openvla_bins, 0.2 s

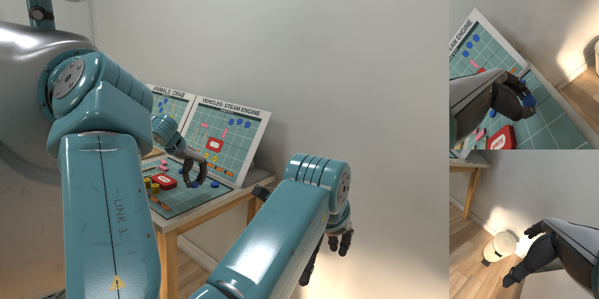R 172 198 522, -4 94 34, 71 -21 67, 96, tips 15 -12 123, 21 106 124, 4 106 125. L -100 107 970, -4 94 34, -70 21 -68, 24, tips 15 -26 124, 24 -66 125, 6 -65 125. Base. Camera 1242, 4 -94 -34

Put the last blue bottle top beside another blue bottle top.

128 128 128 128 128 128 255 128 128 128 128 128 128 128 128 128 134 118 147 128 128 128 26 128 129 128 128 127 128 128 127 129 128 128 128
